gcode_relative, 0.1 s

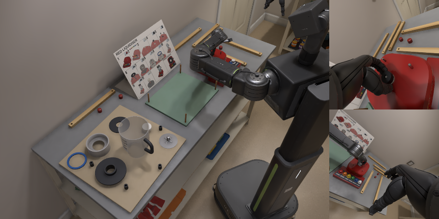R 449 -155 1286, 0 0 -100, 94 35 0, 81, tips 13 -10 103, 18 89 104, 3 90 105, -11 90 102, -24 88 86. L 642 67 961, -1 0 -100, -100 5 1, 35, tips 12 -16 104, 20 -63 105, 5 -63 105, -9 -34 53, -18 -33 47. Base. Camera -583 884 2051, 62 -26 -74, -40 -92 -1

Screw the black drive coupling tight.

T2 G91 G1 X0.0 Y0.0 Z0.0 A0.3 B-0.3 C0.4 S35.9
